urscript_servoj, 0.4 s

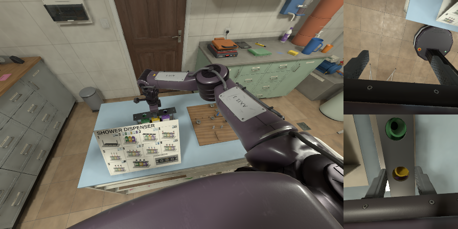R joints 88 5 -111 53 -68 6 55, 612 -56 162, 10 -1 -99, 99 -8 11, 47. L joints 17 137 -17 112 -75 43 103, 326 486 456, 0 0 -100, 0 -100 0, 110. Torso joints 908. Base. Head -17 52. Camera 128 -19 752, 59 -19 -79, -30 -95 0
servoj([1.5337, 0.0940, -1.9396, 0.9312, -1.1820, 0.0991, 0.9606]) # right
rq_move(146) # right
servoj([0.2955, 2.3934, -0.3030, 1.9521, -1.3151, 0.7502, 1.7977]) # left
rq_move(0) # left
set_torso([0.908])
set_base([0.000, 0.000, 0.0000])
set_head([-0.3040, 0.9060])

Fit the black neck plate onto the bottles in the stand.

servoj([1.5314, 0.1392, -1.9338, 1.0302, -1.1347, 0.0046, 1.0087]) # right
rq_move(168) # right
servoj([0.2934, 2.3926, -0.3034, 1.9500, -1.3144, 0.7499, 1.7967]) # left
set_base([0.000, 0.000, -0.0002])
set_head([-0.3013, 0.9058])
